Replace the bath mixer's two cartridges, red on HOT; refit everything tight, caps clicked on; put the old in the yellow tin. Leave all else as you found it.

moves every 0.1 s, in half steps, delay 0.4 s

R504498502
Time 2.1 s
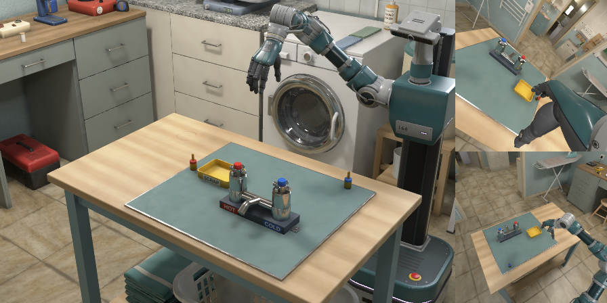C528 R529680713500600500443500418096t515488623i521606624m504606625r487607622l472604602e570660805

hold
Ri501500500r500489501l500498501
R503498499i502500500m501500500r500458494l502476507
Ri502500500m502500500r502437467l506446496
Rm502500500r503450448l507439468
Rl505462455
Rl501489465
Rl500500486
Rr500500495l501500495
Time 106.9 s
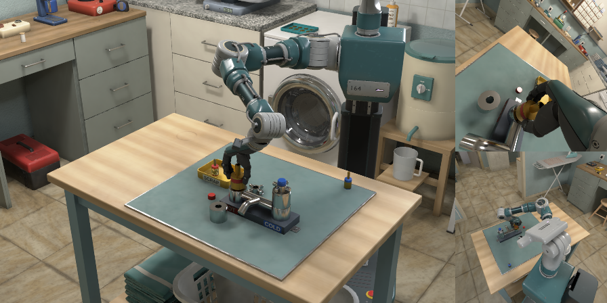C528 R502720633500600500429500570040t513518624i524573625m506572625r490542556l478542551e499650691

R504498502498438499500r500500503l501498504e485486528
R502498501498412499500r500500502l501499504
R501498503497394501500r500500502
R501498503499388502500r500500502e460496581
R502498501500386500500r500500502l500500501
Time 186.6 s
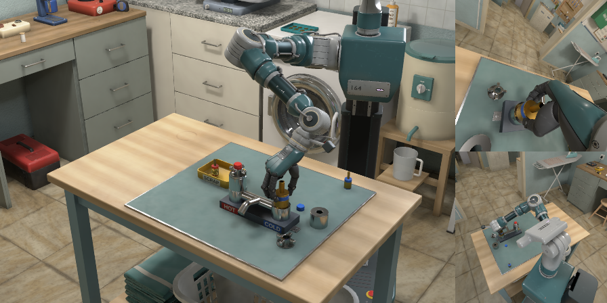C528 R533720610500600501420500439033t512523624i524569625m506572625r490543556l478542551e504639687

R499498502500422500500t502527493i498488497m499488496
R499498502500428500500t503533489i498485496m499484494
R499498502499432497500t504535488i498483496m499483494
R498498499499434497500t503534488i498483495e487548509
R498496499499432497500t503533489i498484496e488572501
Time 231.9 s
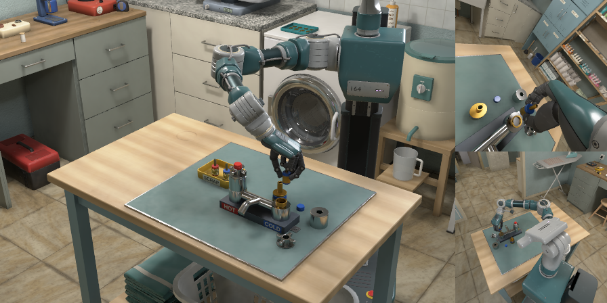C528 R534706611501600500599499485016t515531624i524563626m507561625r490542556l478542551e498654691

R503514504
R502502501
hold
hold
hold
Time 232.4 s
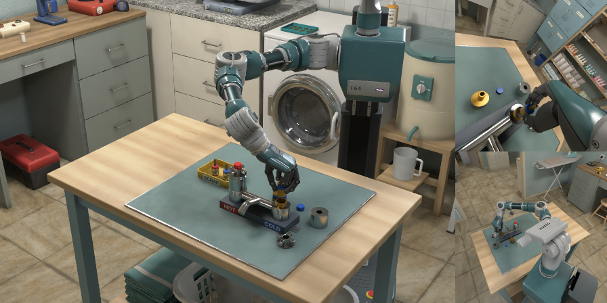C528 R533715610500600500599500489016t515531624i524563626m507561625r490542556l478542551e499657689

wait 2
R503500504
R503504504
R503508504
R503510504
R503510504
R501510503
R502510501
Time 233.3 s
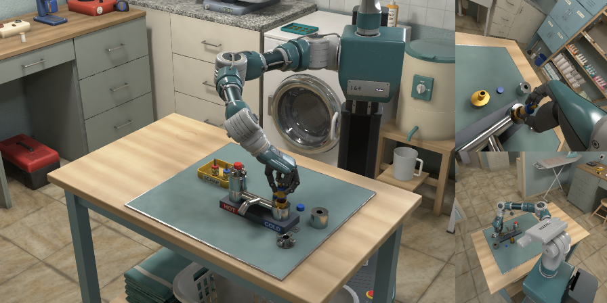C528 R533716610500600500599500489016t515531624i524563626m507561625r490542556l478542551e499658689

R502510501
R504510502
R504510502
R504508502
hold
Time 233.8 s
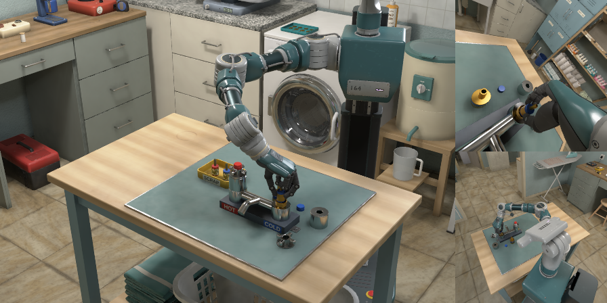C528 R533719610500600500599500489016t515531624i524563626m507561625r490542556l478542551e499659689

hold
hold
Rt501505499i500497499m500498499
R501496503t500501500i500499500m500499500
R501494503t500499500i500501500m500501500
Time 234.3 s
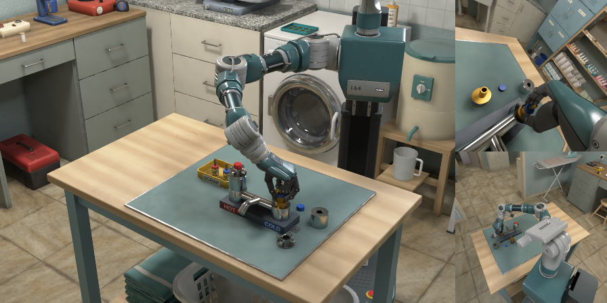C528 R533721610500600500599500489016t515531624i524563626m507561625r490542556l478542551e499660689

R501492503t500499500i500502500m500502500
R504484502t500498500i500503500m500502500
R504470502t500501500i500499500m500499500
R504450502t500495500i500505500m500505500r500500501l500500501e501476503
R503434504t500490500i500510500m500511500r500500503e501466503
R502428505500494500500t500485500i500515500m500517500r500499503l501498505
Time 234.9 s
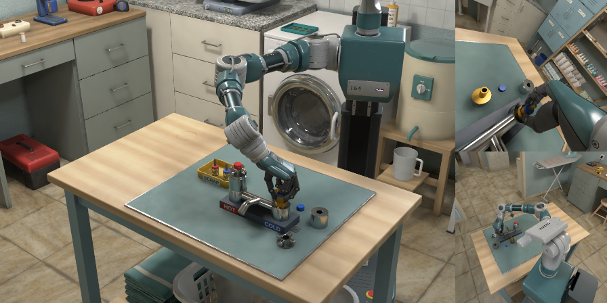C528 R532720610500600500599500489020t515529624i524565626m507563625r490542556l478542551e499660689

R502434510500488500500t500489500r500498507l500499503
R503458528500482500500l501497504
R504482548500480500500l501498503
R504510577500476500500r500500502l501499503
R505526597500474500500r500500502e464508558
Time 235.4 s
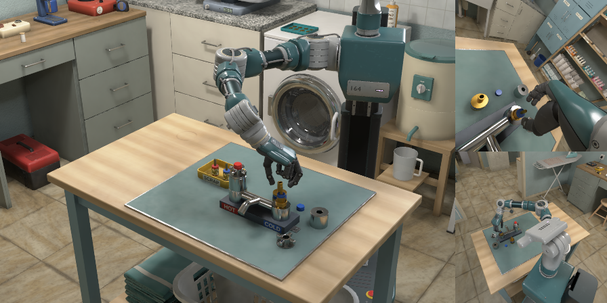C528 R533708610500600499599500490040t515519624i524575626m507574626r490542559l478541553e499654690

R506540602500474500500
R506544591502474501500l500500501
R504554562502476501500
R504558533502482501500
R504552511500488500500l500501501
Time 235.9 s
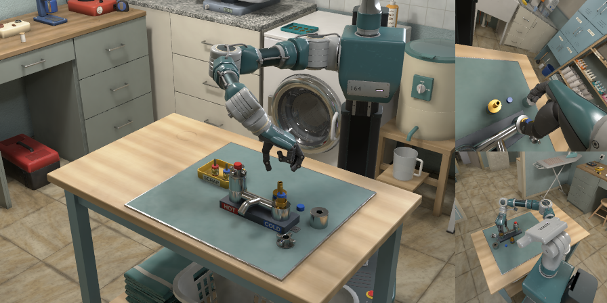C528 R533705624500600499600500508052t515513624i524580626m507581626r490540565l479538558e494654698

R503538504e503508493
R504518502e502500496
R504504502500500500500e501500498
hold
R502500501
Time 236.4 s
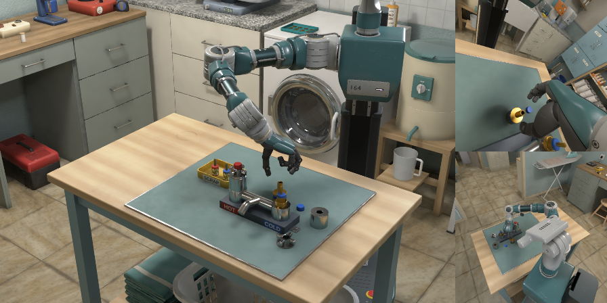C528 R534719638500600500597500526052t515513624i524580626m507581626r490540566l479539560e491659705

hold
hold
hold
R502508501
R501518498
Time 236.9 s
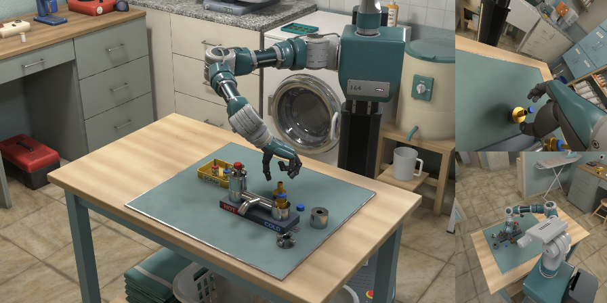C528 R534721638500600500596500526052t515513624i524580626m507581626r490540566l479539560e491659704

R501536498
R503550499
R504558502
R502552501t500503500i500498500m500497500
R502540501t500505500i500497500r500500499l500500499
R502526501t500502500i500498500r500501500e503506493
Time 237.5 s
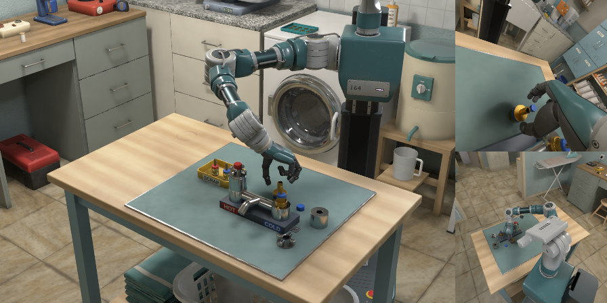C528 R533726637500600500596500526052t515513624i524580626m507581626r490540566l479539560e491660704

R504512502
Rr500500501
Rl500500501
Rt500502500i500496500m500497500
Rt500505500i500494500m500494500
